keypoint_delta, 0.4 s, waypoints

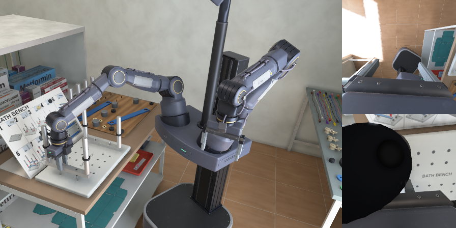R -414 816 967, 0 100 0, 33 0 94, 24. L 215 553 781, 0 100 0, -91 0 42, 110. Base. Camera 1618, 4 47 88, 100 -8 0

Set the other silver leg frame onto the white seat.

R499510500509501523493501477 L500500500500500500500500500 B500500500
